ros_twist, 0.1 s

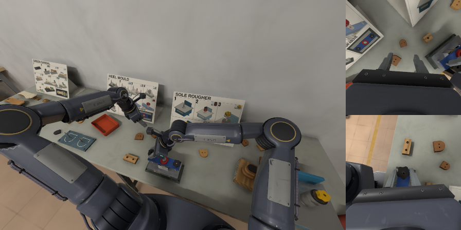R 307 216 143, -14 54 -83, 97 24 0, 33. L 456 336 178, 24 -25 -94, -72 -70 0, 58. Base. Camera 50 26 711, 67 21 -71, 30 -95 0

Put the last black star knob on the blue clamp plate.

right_twist: {linear: {x: 0.001, y: -0.002, z: -0.037}, angular: {x: 0.05, y: 0.01, z: 0.00}}
right_gripper: {position: 0.000}
left_twist: {linear: {x: 0.000, y: 0.000, z: 0.000}, angular: {x: 0.00, y: 0.00, z: 0.00}}
left_gripper: {position: 0.058}
cmd_vel: {linear: {x: 0.000, y: 0.000}, angular: {z: 0.00}}
